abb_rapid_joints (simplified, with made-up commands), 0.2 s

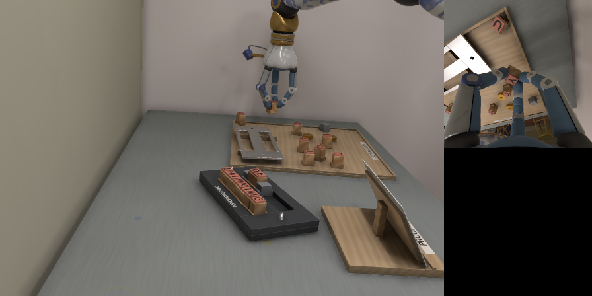R joints 28 61 -30 51 27 74 93, 533 -403 74, 0 1 -100, -83 -56 0, 14, tips 0 -27 146, 8 5 146, -7 5 146. Torso joints 541. Base. Camera 694 803 347, -2 -95 -32, -100 0 6
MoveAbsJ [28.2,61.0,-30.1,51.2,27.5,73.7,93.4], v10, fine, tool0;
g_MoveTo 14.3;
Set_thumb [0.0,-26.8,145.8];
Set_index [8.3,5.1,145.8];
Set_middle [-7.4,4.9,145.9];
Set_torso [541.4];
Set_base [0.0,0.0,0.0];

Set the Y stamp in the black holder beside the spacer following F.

MoveAbsJ [22.9,54.8,-27.5,61.8,24.1,68.9,79.7], v300, fine, tool0;
g_MoveTo 0.2;
Set_thumb [0.0,-20.0,143.3];
Set_index [5.6,0.6,143.5];
Set_middle [-5.1,0.5,143.8];
Set_base [-0.2,0.0,0.0];
